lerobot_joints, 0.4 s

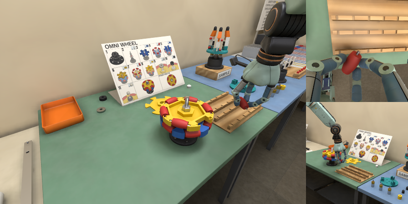R joints 50 17 113 14 33 70, 300 -368 111, 13 -15 -98, -64 -77 3, 22, tips 0 -31 149, 10 6 147, -12 6 148. Torso joints 211. Base. Camera 214 167 376, 62 -60 -51, -71 -71 -2
{"j1.pos": 49.6, "j2.pos": 17.0, "j3.pos": 112.7, "j4.pos": 13.9, "j5.pos": 33.3, "j6.pos": 70.2, "grip.pos": 15, "thumb_x.pos": 0.0, "thumb_y.pos": -31.3, "thumb_z.pos": 148.6, "index_x.pos": 10.1, "index_y.pos": 6.0, "index_z.pos": 146.6, "middle_x.pos": -11.8, "middle_y.pos": 6.3, "middle_z.pos": 147.6, "t1.pos": 210.5, "forward.pos": 0.0, "left.pos": 0.0, "turn_left.pos": 0.0}

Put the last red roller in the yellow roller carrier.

{"j1.pos": 42.5, "j2.pos": 2.1, "j3.pos": 129.6, "j4.pos": 30.1, "j5.pos": 26.8, "j6.pos": 97.7, "grip.pos": 5, "thumb_x.pos": 0.0, "thumb_y.pos": -28.3, "thumb_z.pos": 147.5, "index_x.pos": 7.8, "index_y.pos": 2.8, "index_z.pos": 145.1, "middle_x.pos": -10.8, "middle_y.pos": 5.3, "middle_z.pos": 146.7, "t1.pos": 210.5, "forward.pos": 0.0, "left.pos": -0.2, "turn_left.pos": 0.0}
